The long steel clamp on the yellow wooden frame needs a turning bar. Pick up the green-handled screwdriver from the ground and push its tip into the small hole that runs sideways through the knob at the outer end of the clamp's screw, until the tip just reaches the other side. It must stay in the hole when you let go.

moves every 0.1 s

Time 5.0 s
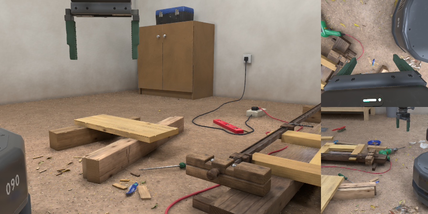C509 R472500392500600500400500494110e439355398

hold
R500502500
R500508500e500509500
R499516500e499517500
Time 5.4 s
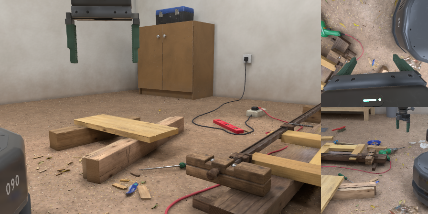C509 R472502392500600500400500494110e440356398

R499522500e500523500
R500526500e504526501
R500525500e504525501
R500521500e501521500
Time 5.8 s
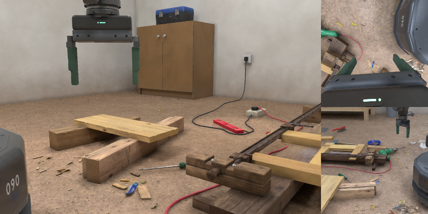C509 R472513392500600500400500494110e440367398

R500519500e499520500
R499520500e500521500
R499520500e500520500
R500516500e497517499
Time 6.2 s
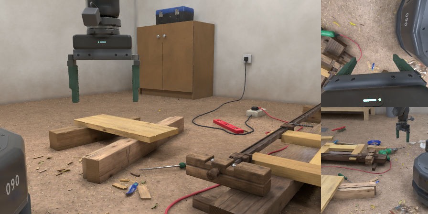C509 R472522392500600500400500494110e440376398

R500508500e495510498
hold
hold
hold
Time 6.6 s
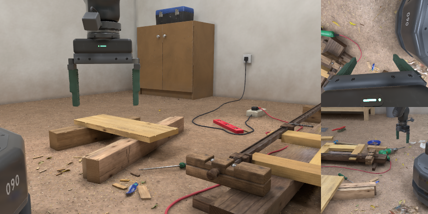C509 R472523392500600500400500494110e439378398

hold
hold
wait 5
R504505512501503500493
R509511526502506500482
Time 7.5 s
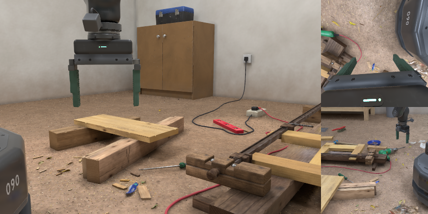C509 R473524394500600501400500496110e440379399

R512517538503510500500
R515520545504513500474
R517522549505516499500
R517522550506518498489
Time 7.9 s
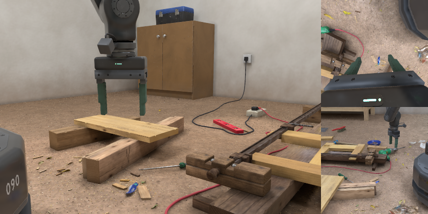C509 R479532412501600506401500514080e444388410

R518522550507520498500
R518522550507521498488
R518522550507522497500
R519521550507523496489
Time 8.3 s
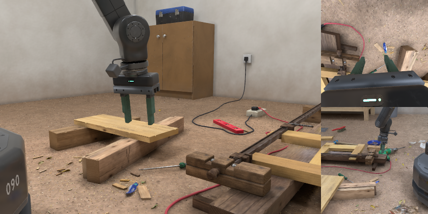C509 R487542434507599514410500544057e446399421

R519521549507523495500
R519521549507523495488
R519521549507523495500
R520521548506523494489
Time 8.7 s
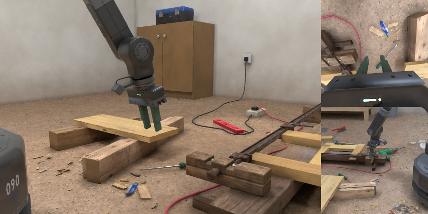C509 R496552455519596518431500572034e445412434

R520521547504522494500
R518520547504520494500
R518521547504518494500
R519522547503517494500
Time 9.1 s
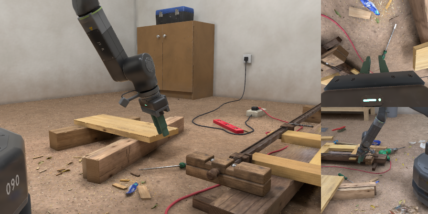C509 R504561475532593516456500590023e443428445

R519525545502515494500
R517529542502513495500
R515535535502508497500
R512538528501503498500
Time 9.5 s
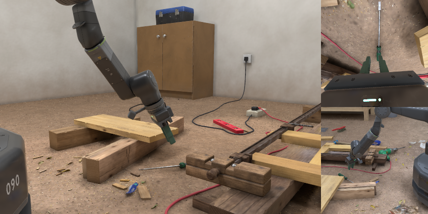C509 R511575493540591511473500596023e439451453

R507535517
R503527508
R502515502
hold
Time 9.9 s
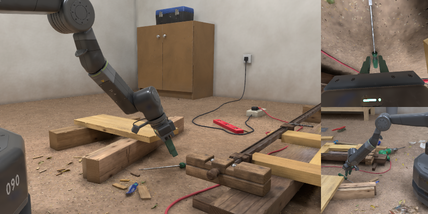C509 R513587498541591511474500597023e437468454

hold
hold
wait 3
R500498500
hold
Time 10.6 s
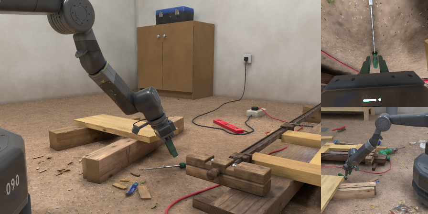C509 R513587498541591511474500596023e437468454

R500498500
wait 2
R500508500500501500500
R501518500
R500524500500501500500
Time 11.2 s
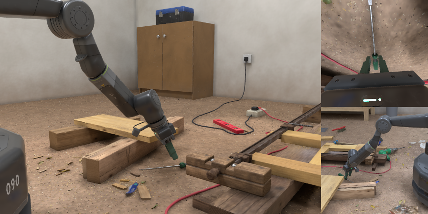C509 R513591498541591510474500597023e437473453

R500523501
R500520500
R501514500
R500507500
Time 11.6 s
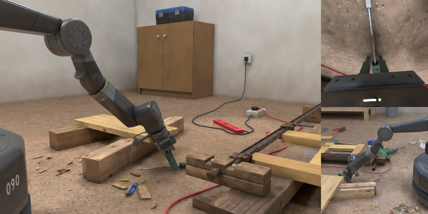C509 R514599498541591510475500597023e435485451

hold
hold
R500498500501501500477
hold
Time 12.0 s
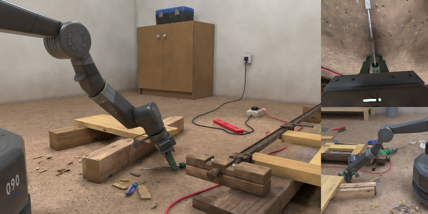C509 R513600498541591510475500597023e435486451

R501498500500500500500
hold
R500499500
hold
R500497500
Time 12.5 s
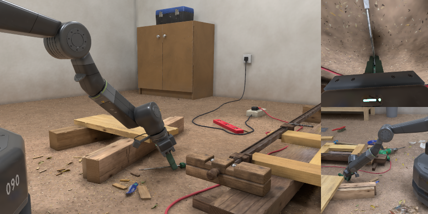C509 R514600498541591510475500597005e435486451

R500489500
R500479500
R500467500
R500458500
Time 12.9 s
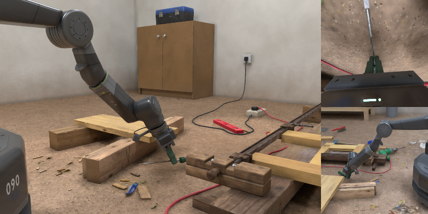C509 R514593498541591511475500597005e437475453

R500453500
R500453500
R500452500
R500453500
